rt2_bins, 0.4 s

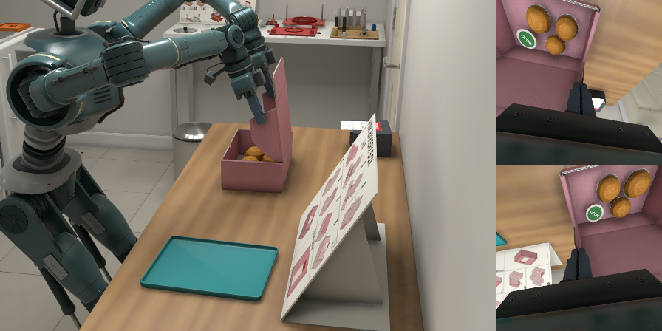R 550 -112 195, 38 1 -93, -4 100 0, 2. L 551 114 195, 37 0 -93, 2 100 1, 2. Base. Camera 762 -1705 723, -14 92 -38, 99 15 0

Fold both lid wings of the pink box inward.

0 108 129 114 131 82 118 254 108 127 114 125 81 138 255 128 128 128
